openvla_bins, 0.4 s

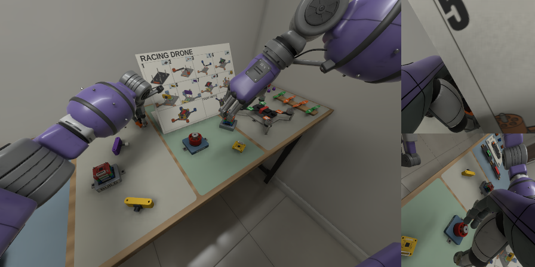R 102 -65 376, -10 39 91, -82 49 -30, 50, tips 15 14 124, 24 79 125, 7 79 125, -10 40 66. L -265 -54 588, -2 72 69, 76 46 -46, 36, tips 15 -18 124, 24 -70 125, 6 -69 126, -10 -41 59. Base. Head -18 43. Camera 381, 0 -73 -68

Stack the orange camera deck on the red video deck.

128 128 128 128 128 128 132 128 128 128 128 128 128 128 128 128 128 128 128 128 100 99 132 136 138 58 128 128 128 128 128 128 128 128 128 128 128 128 128 128 128 128 128
